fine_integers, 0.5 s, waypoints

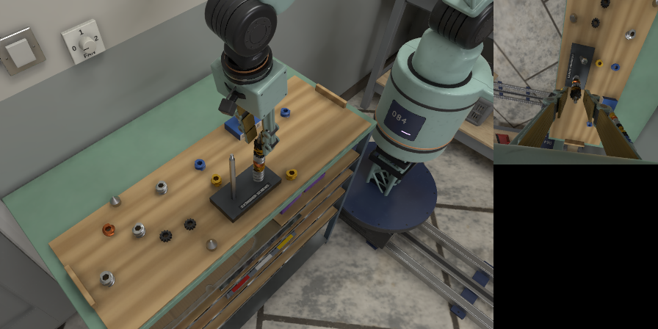R 725 -121 193, -18 -1 -98, 6 -100 0, 42. Camera 1145 269 858, -42 -43 -80, -72 69 0
72463,-12117,19334,31206,1012,-2768,4244

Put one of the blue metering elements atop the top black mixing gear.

66088,-13458,19361,31236,735,-2585,4246
